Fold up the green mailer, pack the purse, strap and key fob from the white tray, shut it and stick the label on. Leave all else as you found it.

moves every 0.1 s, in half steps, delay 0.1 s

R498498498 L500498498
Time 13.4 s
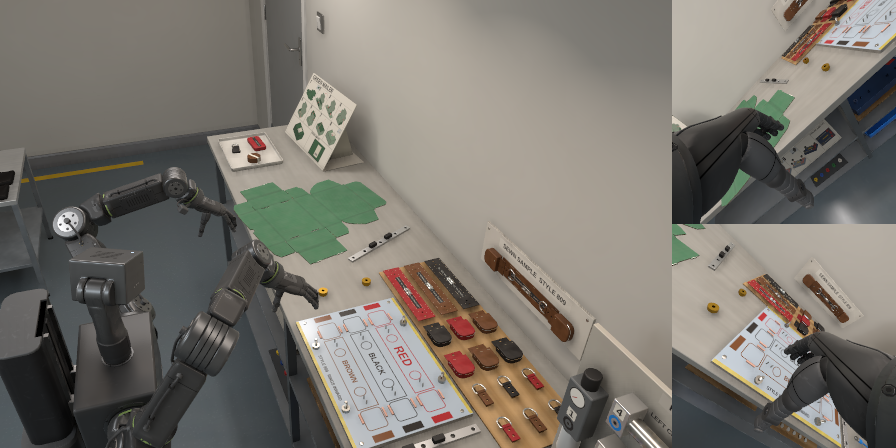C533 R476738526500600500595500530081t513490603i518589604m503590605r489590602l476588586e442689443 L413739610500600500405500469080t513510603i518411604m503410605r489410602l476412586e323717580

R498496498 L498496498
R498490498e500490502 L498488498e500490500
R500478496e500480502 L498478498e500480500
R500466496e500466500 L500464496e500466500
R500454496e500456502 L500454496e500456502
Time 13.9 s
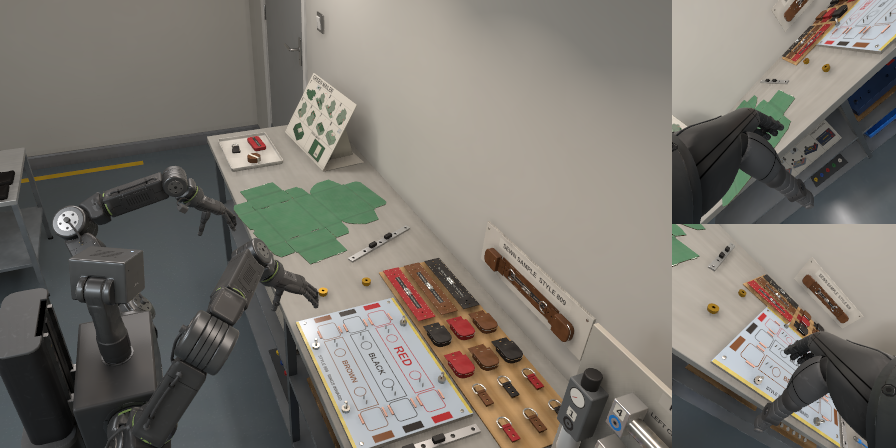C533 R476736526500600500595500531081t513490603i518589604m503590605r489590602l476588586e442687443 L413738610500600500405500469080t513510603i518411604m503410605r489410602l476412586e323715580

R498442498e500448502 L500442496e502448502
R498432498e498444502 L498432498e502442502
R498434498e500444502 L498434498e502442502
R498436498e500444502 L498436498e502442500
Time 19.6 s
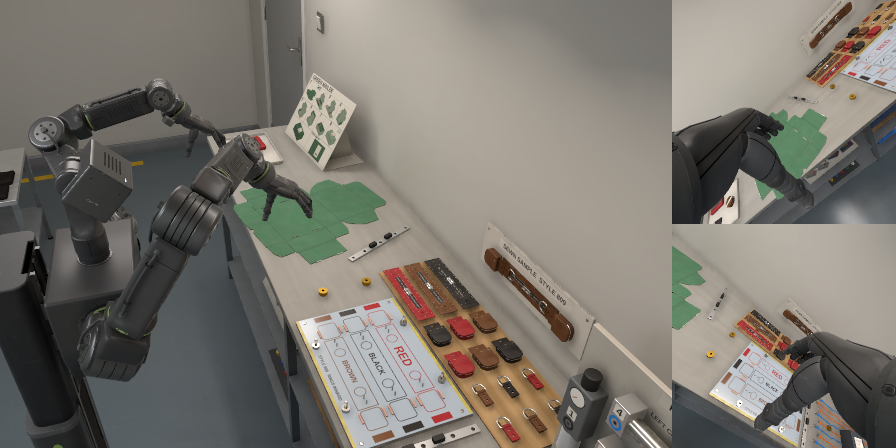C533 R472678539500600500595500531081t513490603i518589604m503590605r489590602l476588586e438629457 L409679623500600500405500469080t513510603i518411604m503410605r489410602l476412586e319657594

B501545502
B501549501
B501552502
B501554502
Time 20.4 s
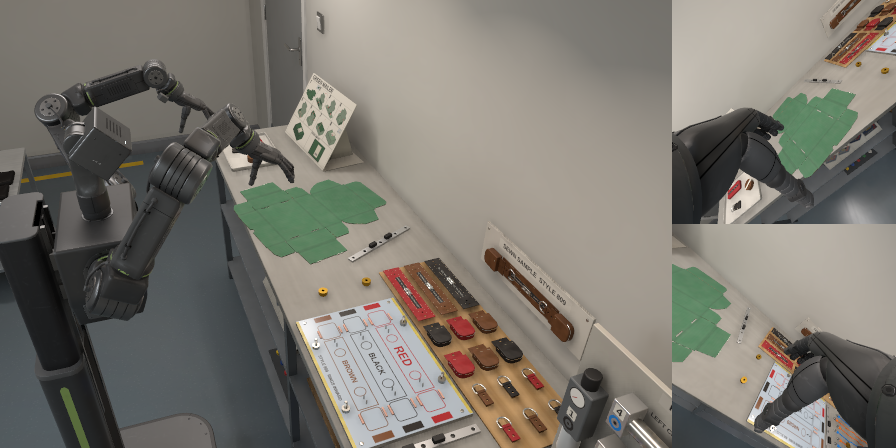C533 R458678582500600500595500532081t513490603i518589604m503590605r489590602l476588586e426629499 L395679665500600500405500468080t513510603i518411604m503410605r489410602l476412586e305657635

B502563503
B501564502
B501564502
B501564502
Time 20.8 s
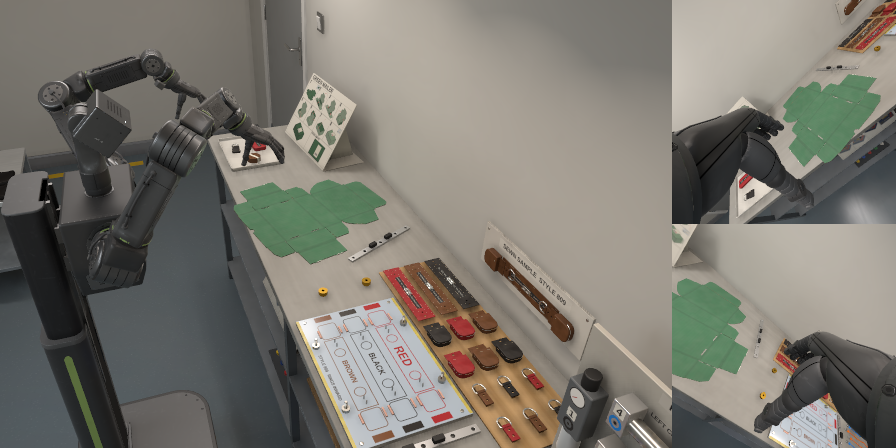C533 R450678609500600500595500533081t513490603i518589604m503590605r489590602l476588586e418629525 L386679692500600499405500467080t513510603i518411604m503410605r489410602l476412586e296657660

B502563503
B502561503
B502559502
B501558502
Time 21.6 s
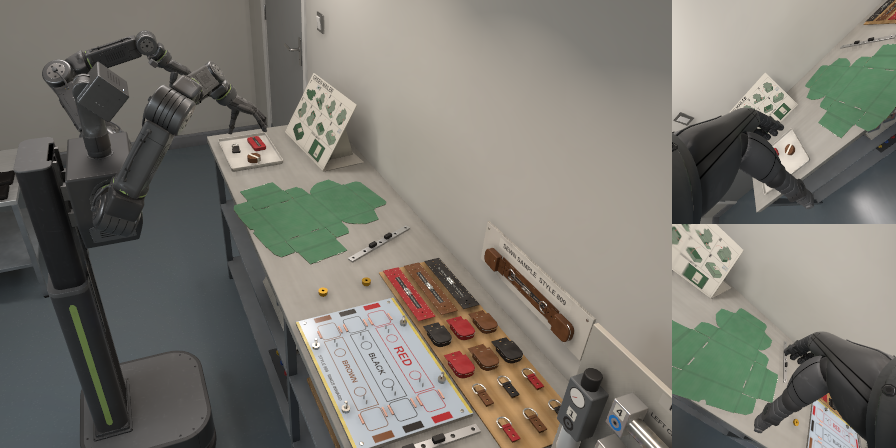C533 R433677659500600500594500534081t513490603i518589604m503590605r489590602l476588586e403629575 L368679741500600499406500466080t513510603i518411604m503410605r489410602l476412586e279657708

B501542501
B501537501
B501533501
B501529501
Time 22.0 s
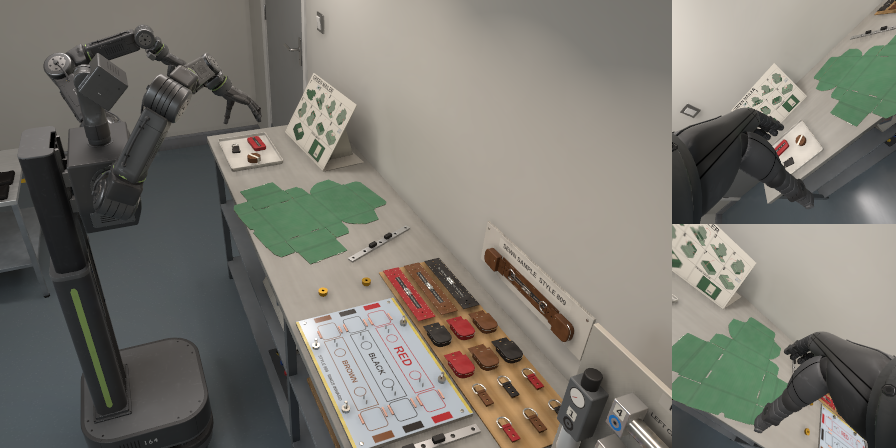C533 R427678677500600500594500534081t513490603i518589604m503590605r489590602l476588586e397629592 L361679759500600499406500466080t513510603i518411604m503410605r489410602l476412586e273656725

B501524501
B501519501
B500514501
B500508500
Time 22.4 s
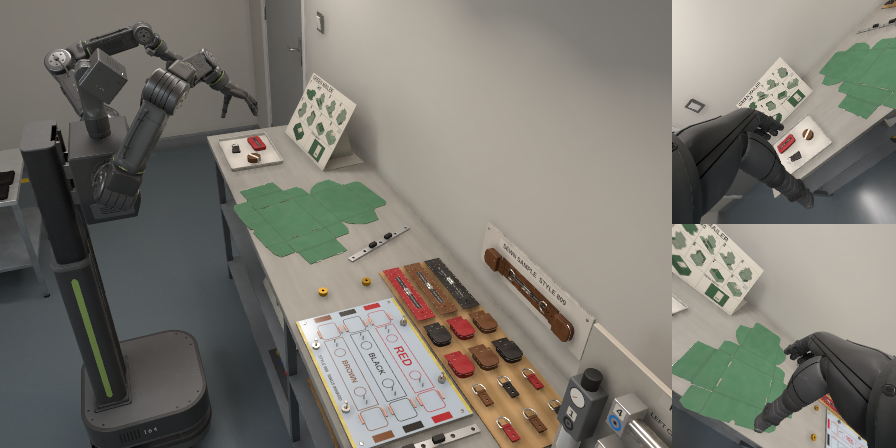C533 R424678688500600500594500535081t513490603i518589604m503590605r489590602l476588586e394629603 L357679769500600499406500465080t513510603i518411604m503410605r489410602l476412586e269656735

B500503500
hold
hold
hold
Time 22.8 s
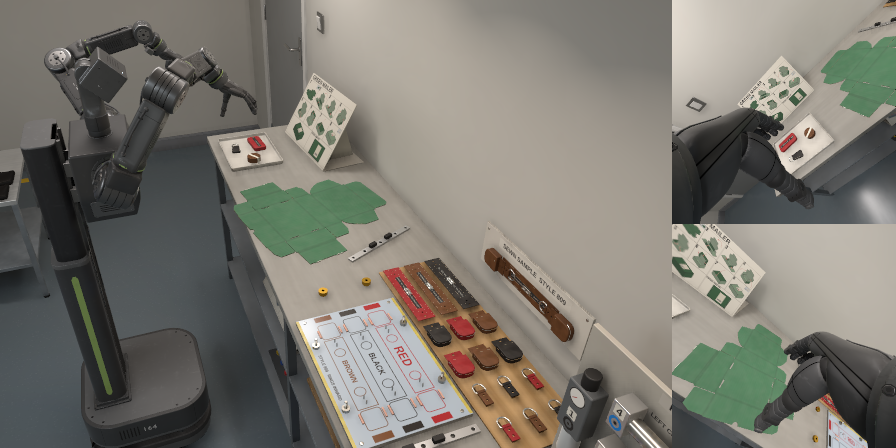C533 R423677689500600500594500535081t513490603i518589604m503590605r489590602l476588586e393628605 L357679771500600500406500465080t513510603i518411604m503410605r489410602l476412586e268656737

hold
hold
L500502500
L506514507498498499500e506516517
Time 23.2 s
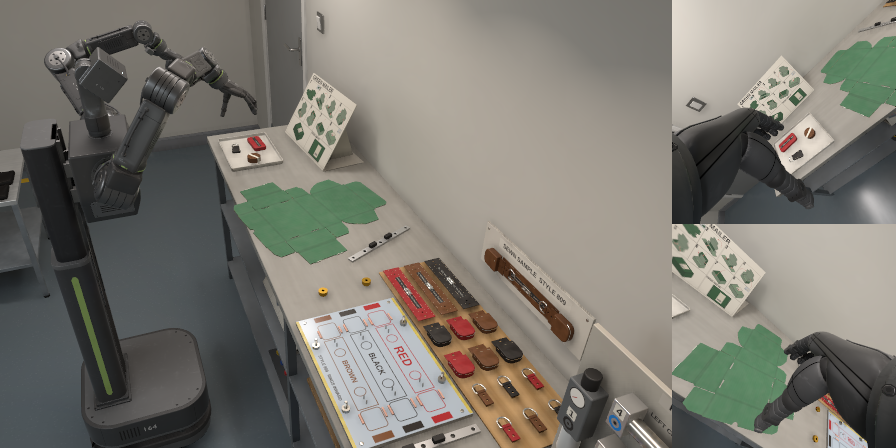C533 R423678690500600500594500535081t513490603i518589604m503590605r489590602l476588586e393629605 L357679771500600499406500465080t513510603i518411604m503410605r489410602l476412586e268657737

L516532521494498498500e513534535
L529554536491496497500e523554553
L544580548487496495500e536572569
L565604550486496497500e553592581
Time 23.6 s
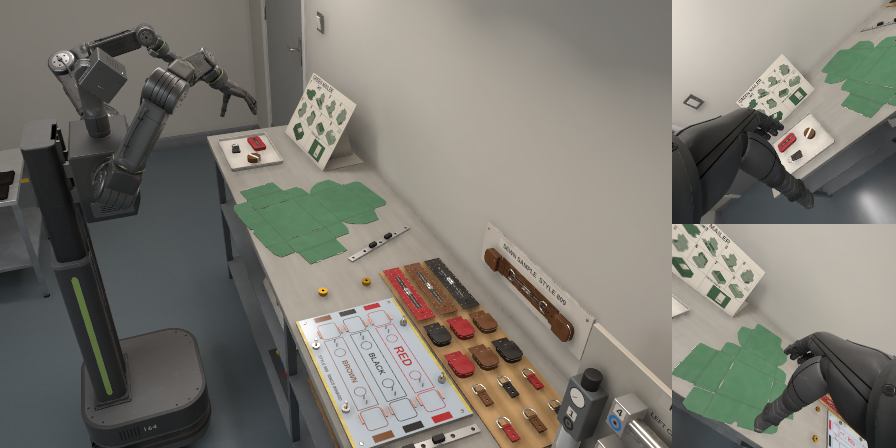C533 R423677689500600500594500535081t513490603i518589604m503590605r489590602l476588586e393629605 L359683774501600497407500464080t513510603i518411604m503410605r489410602l476412586e270661742

L588626543485496499500e574608589
L614642527485498501500e597620589
L641654505488502504500e620622580
L661660479492506505500e641624567
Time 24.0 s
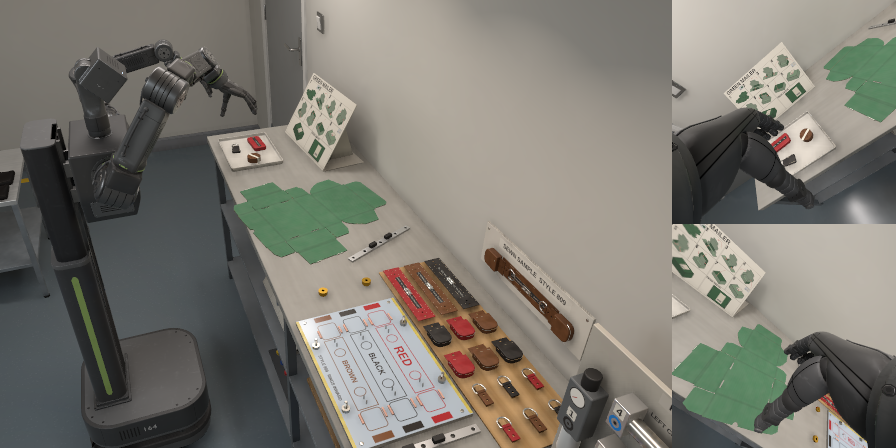C533 R423677690500600500594500535081t513490603i518589604m503590605r489590602l476588586e393628605 L372703782502599488407498462080t513510603i518411604m503410605r489410602l476412586e280677756

L679658449498510506500e660620553
L685648419502512505500e670612531
L688628395507516505500e679594511
L681606375514520503500e676578492
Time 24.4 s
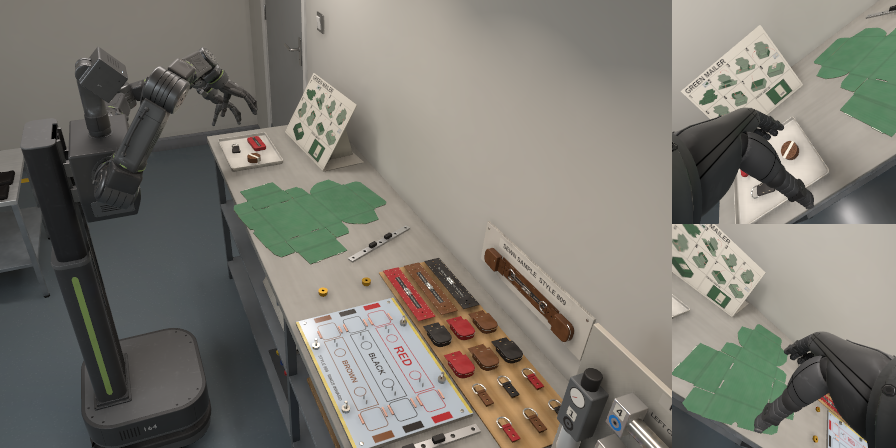C533 R423678690500600500594500535081t513490603i518589604m503590605r489590602l476588586e393628605 L399728777498599483406492467080t513510603i518411604m503410605r489410602l476412586e305697765

L665584365517522500500e664562477
L644564363518520498500e647548467
L619546375518518496500e625536463
L593530393517516495500e600524465
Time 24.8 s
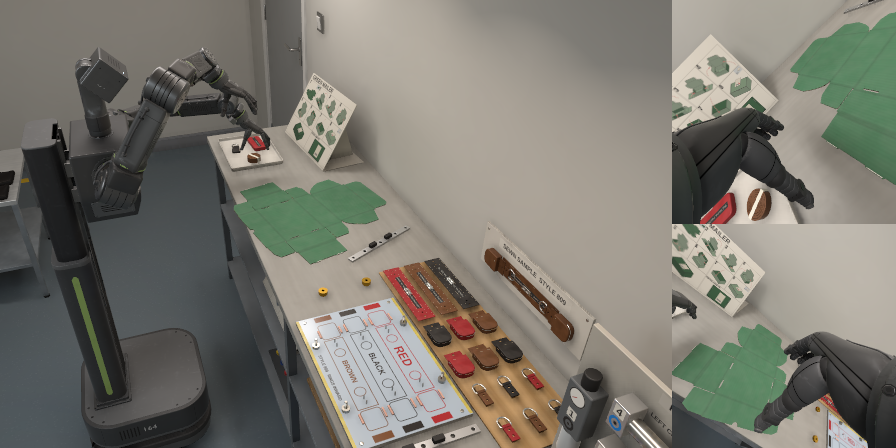C533 R423678690500600500594500535081t513490603i518589604m503590605r489590602l476588586e393628605 L427744757494599491403492477080t513510603i518411604m503410605r489410602l476412586e332708763

L564518419513512494500e572514471
L538508448
L519502473
hold
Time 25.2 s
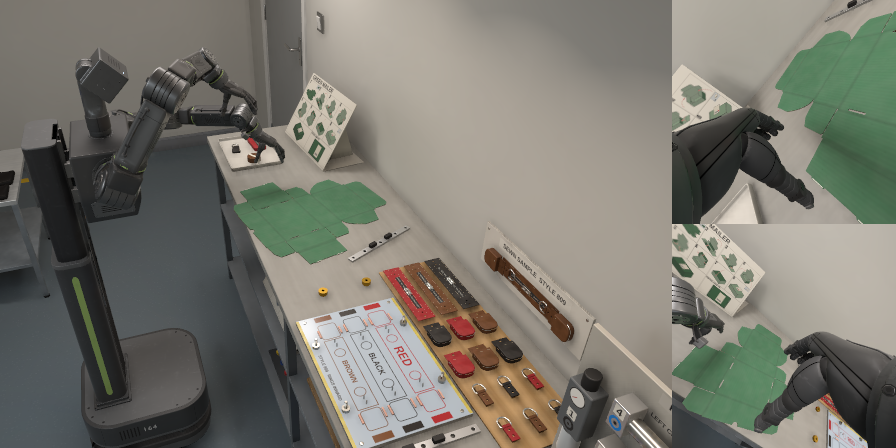C533 R423677690500600500594500535081t513490603i518589604m503590605r489590602l476588586e393628605 L439749743496600499401496484080t513510603i518411604m503410605r489410602l476412586e345711758

hold
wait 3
L497498497
L498496495
hold
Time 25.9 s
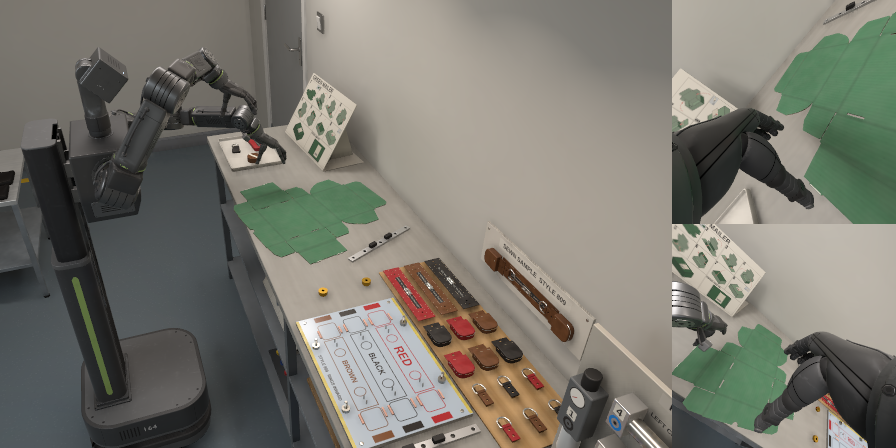C533 R423678690500600500594500535081t513490603i518589604m503590605r489590602l476588586e393628605 L440749742497600499401497484080t513510603i518411604m503410605r489410602l476412586e346711758

hold
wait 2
R499500497501500503500
R499506504507502509500
R500514513516506521500e516512502
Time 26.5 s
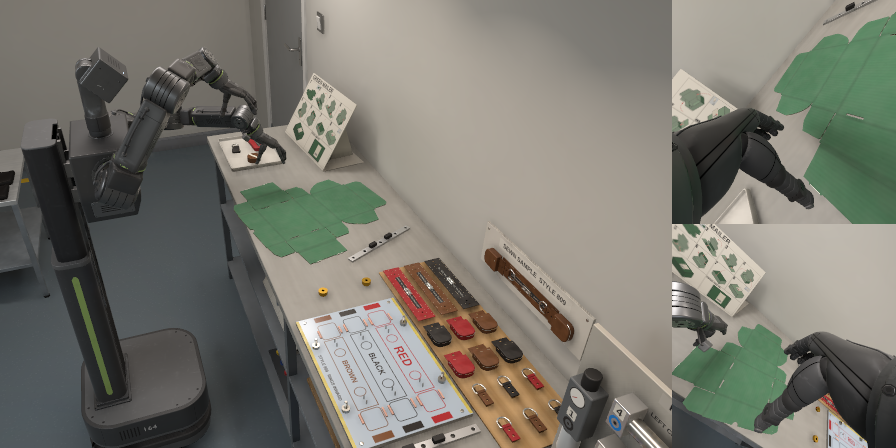C533 R423678690500600500594500535081t513490603i518589604m503590605r489590602l476588586e393628605 L440749741497600499401497484080t513510603i518411604m503410605r489410602l476412586e346711758

R500524523525512535500e525518503
R501530537537520550500e533524504
R505532549549528563500e544534503
R514528561561538578500e555542501
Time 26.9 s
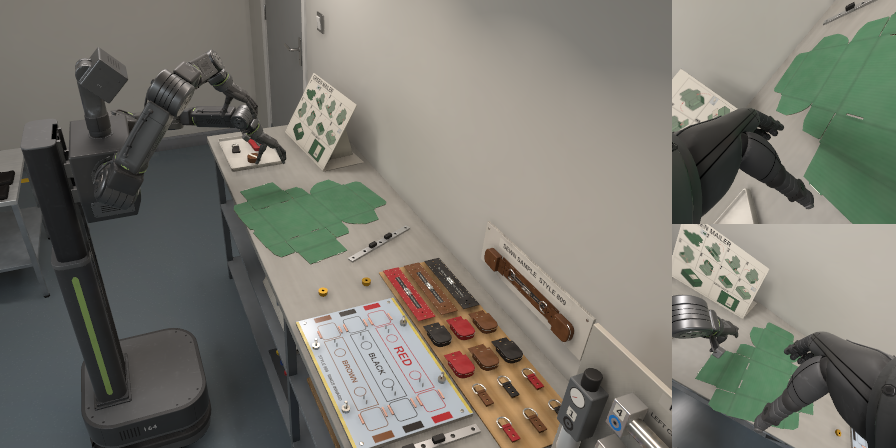C533 R422681694483598512595512530081t513490603i518589604m503590605r489590602l476588586e396631605 L440749741497600499401497484080t513510603i518411604m503410605r489410602l476412586e346711758

R532520569571552590500e562552499
R560510573582566601500e568562500
R600500571590584610500e572574497
R648498557593602617500e574584495
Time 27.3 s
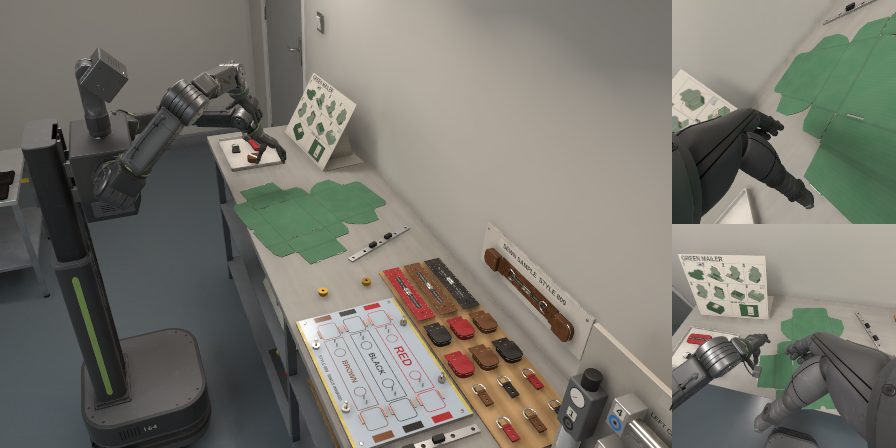C533 R425684706451569553586547518081t513490603i518589604m503590605r489590602l476588586e405638606 L440749741497600499401497484080t513510603i518411604m503410605r489410602l476412586e346711758

R705508529595620623500e575596494
R757534484597638625500e574606491
R802576426596656627500e569616485 L497498497
R811618363595670631500
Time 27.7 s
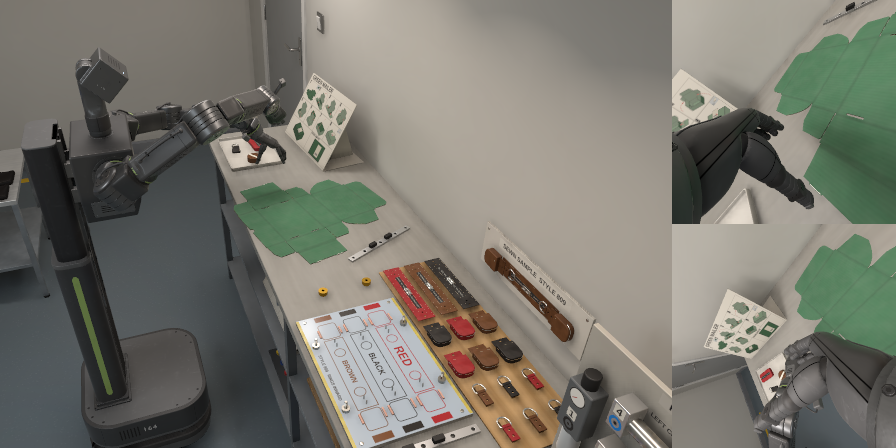C533 R455683716477499597547588512081t513490603i518589604m503590605r489590602l476588586e417652605 L440749741497600499401497484080t513510603i518411604m503410605r489410602l476412586e346711758

R765630331599670643500
R695612331613664650500
R626596350624658650500e521564489
R567600369624656648500e517556500
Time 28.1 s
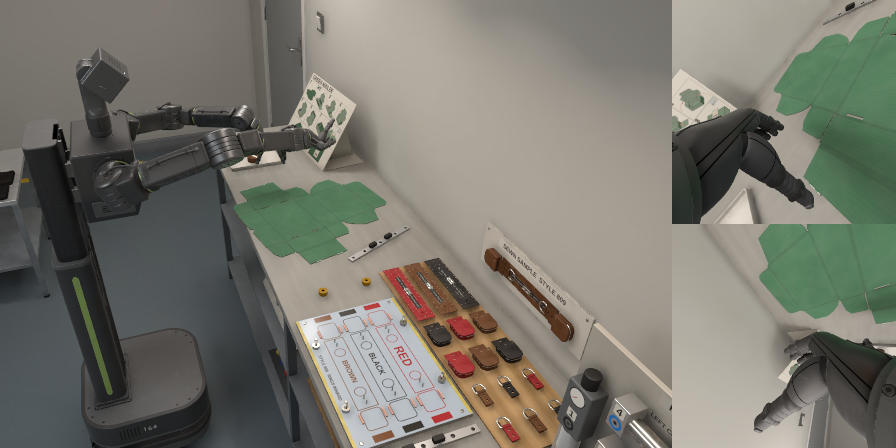C533 R503699693575472560496589546081t513490603i518589604m503590605r489590602l476588586e425668601 L440749741497600499401496484080t513510603i518411604m503410605r489410602l476412586e346711758

R512624387615654649500
R459644408601650653500
R430636436585626640500
R432606458571592614500e513574488
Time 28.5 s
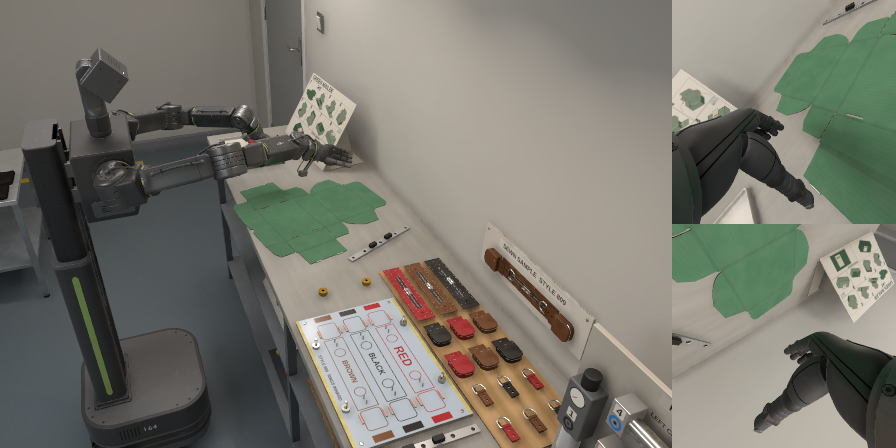C533 R511720671590537479507535593081t513490603i518589604m503590605r489590602l476588586e428677600 L440748741497600499401497484080t513510603i518411604m503410605r489410602l476412586e346711758

R457574465561564584500e512588473
R482554455553548564500e512592462
R498546442546542553500e504588461 Le505502498
R505542429540538547500e502580460
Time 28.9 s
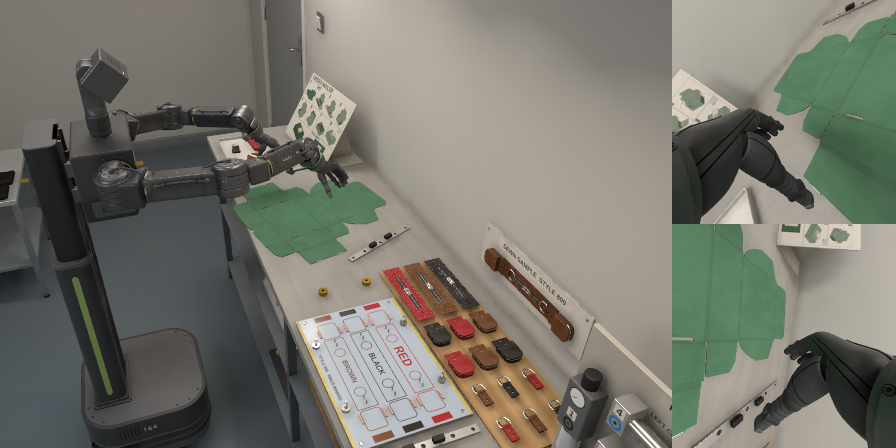C533 R501736664542586472537512592081t513490603i518589604m503590605r489590602l476588586e430689596 L440749741497600499401497484080t513510603i518411604m503410605r489410602l476412586e346711758

R506540426533536542500e496574464
R507536424529532536500e495562466
R507532430525528531500e493552472
R504528437521524525500e494544476
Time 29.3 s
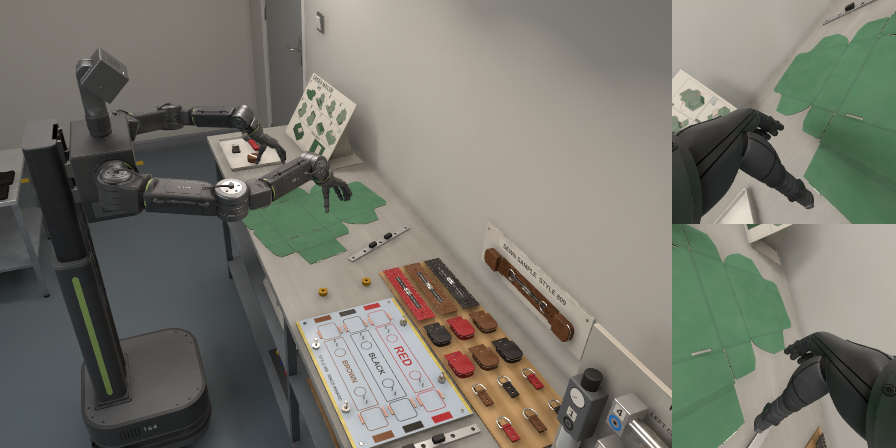C533 R502744653514598486553505585081t513490603i518589604m503590605r489590602l476588586e429701589 L440748741497600499401497484080t513510603i518411604m503410605r489410602l476412586e346711758

R502522448516520521500
R500516460512514515500
R499510474507508509500
hold
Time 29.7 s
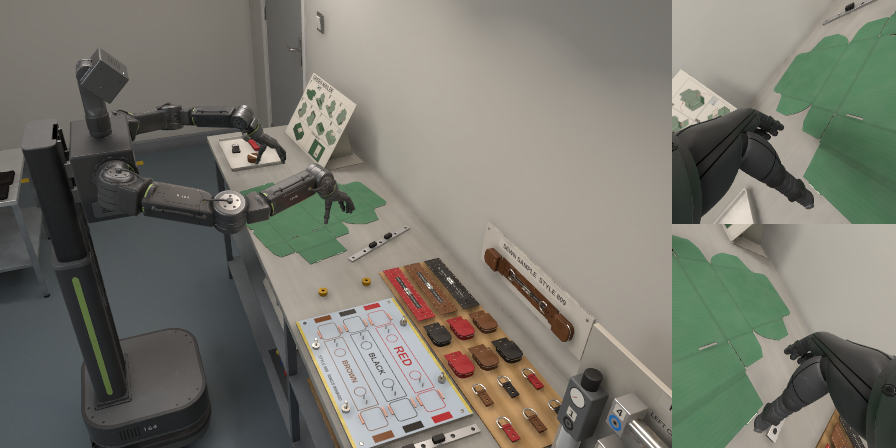C533 R502748645500600496563504578081t513490603i518589604m503590605r489590602l476588586e428707584 L440748741497600499401497484080t513510603i518411604m503410605r489410602l476412586e346711758

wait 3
L498498499
hold
R494496498
hold
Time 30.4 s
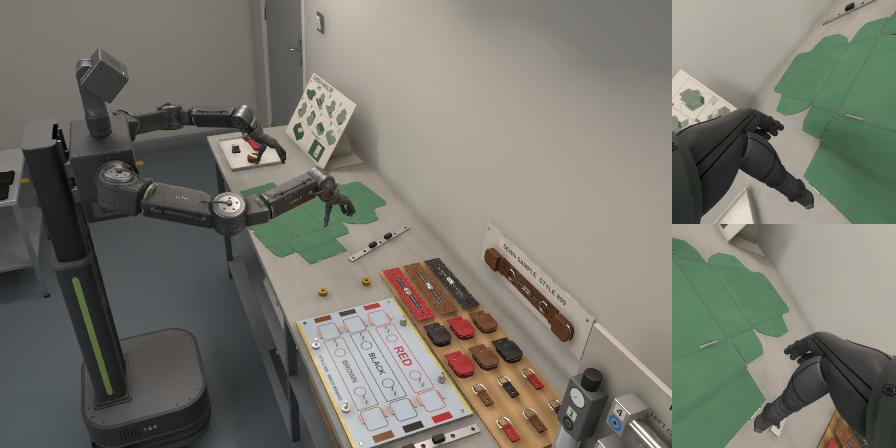C533 R502749643498600497564504577081t513490603i518589604m503590605r489590602l476588586e428707583 L440748741497600499401496484080t513510603i518411604m503410605r489410602l476412586e346711758

hold
hold
R498506499 L498506499
R500542500502502501500 L500542500502500501500
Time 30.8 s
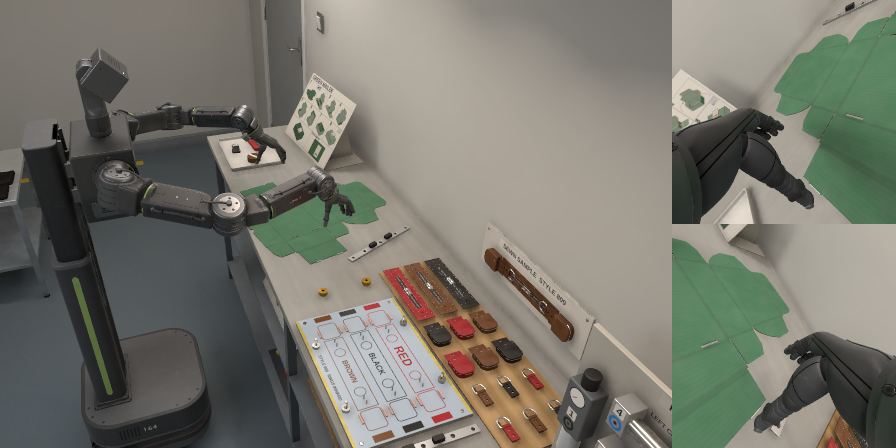C533 R502748643498600497564504577081t513490603i518589604m503590605r489590602l476588586e428707583 L440748741497600499401497484080t513510603i518411604m503410605r489410602l476412586e346711758

R502582501 L502584501
R504610501 L504612501
R502618501 L504616501
R498602499 L498602499
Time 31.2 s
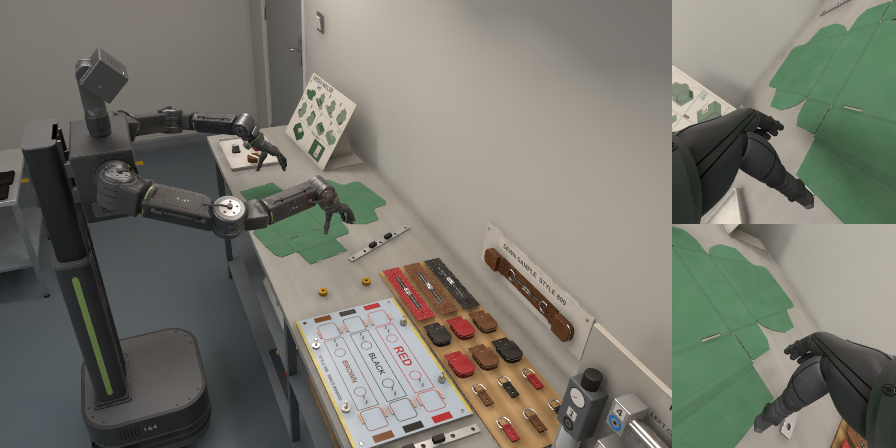C533 R502759643497600498564503577081t513490603i518589604m503590605r489590602l476588586e427712585 L441759742496600500401496484080t513510603i518411604m503410605r489410602l476412586e346716757

R489580494 L491580497501502498500
R467548486 L477548494501510498500
R445524475 L463522495501518498500
R426508469500498500500 L453506493500524500500e463488518
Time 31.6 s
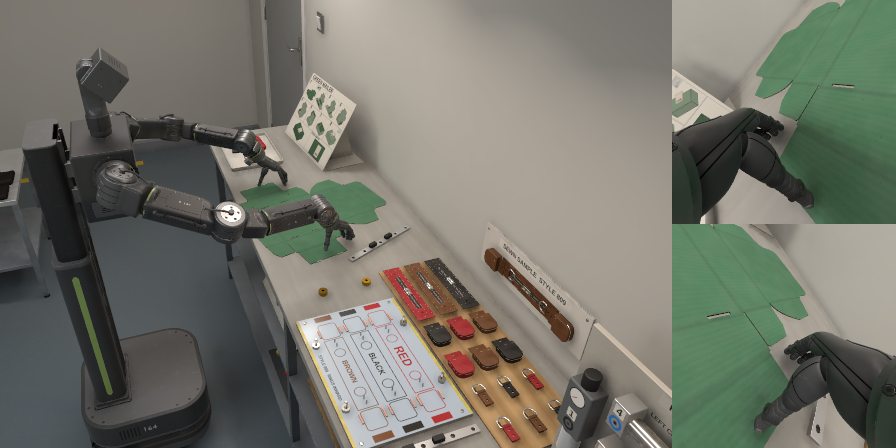C533 R501773643497600498564503577081t513490603i518589604m503590605r489590602l476588586e425719587 L440774742496600500401496485080t513510603i518411604m503410605r489410602l476412586e345721755

R417500465 L447502493500526500500
R414500466500496500500 L444500494499526502500
R414500466 L444500494499526502500
R414500466499496502500 L444500494499526502500m500502501
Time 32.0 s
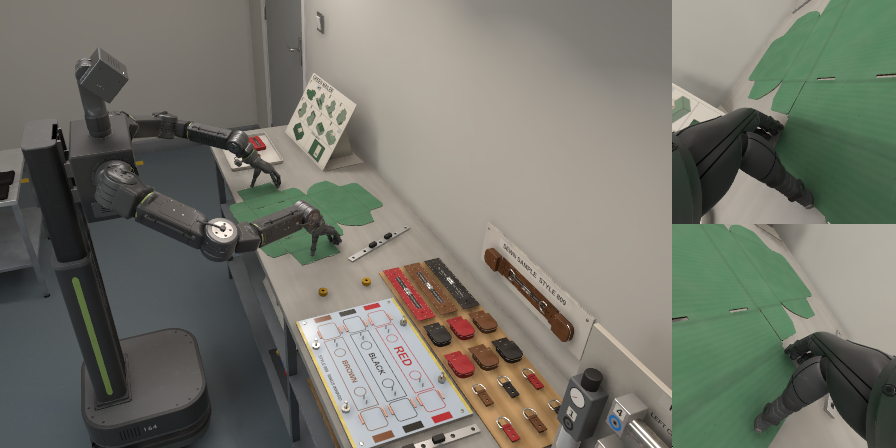C533 R490774638498600498564503577081t513490603i518590604m503590605r489590602l476588586e421722571 L433774741497600501400497499080t513510603i518410604m503409605r489410602l476412586e338719758

R415500464e472494426 L446500495499526502500
R417500465e471490429 L447500493499526502500m500503501
R417500465501496503500i500498501 L449500494499526502500
R416500467m500499500 L457500495499520502500m500504500
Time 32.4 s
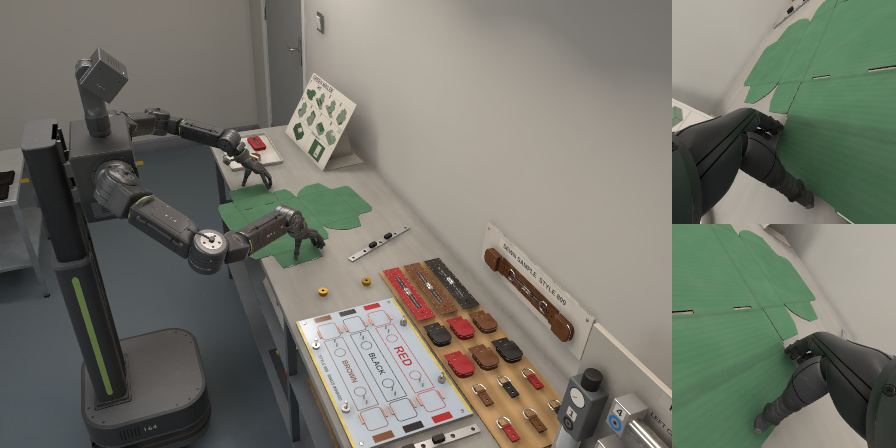C533 R476774633499600498562503578081t513490603i518590604m503590605r489590602l476588586e416721557 L424774740497600501401497514080t513510603i518410604m503409605r489410602l476412586e331717761

R418500468499496502500 L468500495
R431500473499496502500 L477500494499508502500
R446500478499494502500 L481500495i500501501m501502501
R459500483499494502500 L482500496500504500500
